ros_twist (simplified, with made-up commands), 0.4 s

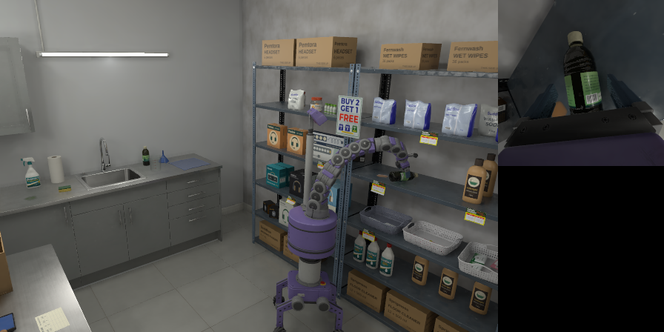R 641 119 1225, 36 45 -82, 23 -89 -39, 94. Base. Camera -312 -2328 2003, -6 95 -30, 100 6 0

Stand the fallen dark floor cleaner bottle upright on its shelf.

twist: {linear: {x: -0.004, y: 0.036, z: -0.067}, angular: {x: -0.70, y: 0.14, z: 0.09}}
gripper: {position: 0.094}
cmd_vel: {linear: {x: 0.000, y: 0.000}, angular: {z: 0.000}}
